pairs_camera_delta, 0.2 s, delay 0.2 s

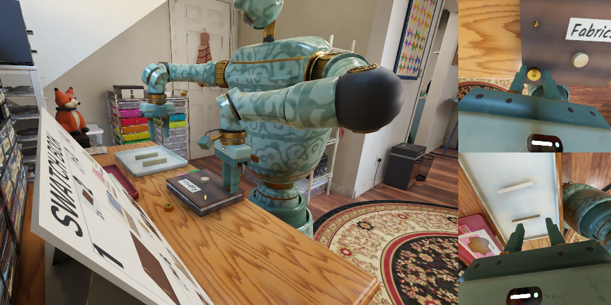R -263 -65 862, -2 95 31, 79 -17 59, 44. L 4 89 612, -4 95 30, -47 -28 84, 33. Base. Camera 317, 2 -95 -31

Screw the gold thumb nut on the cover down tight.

R: position x=+0 y=+0 z=+0 | L: position x=+1 y=+0 z=+0 rotation rx=+0.0 ry=+0.4 rz=+0.1 grip=-33 | base forward=+0 left=+0 turn_left=+0.0
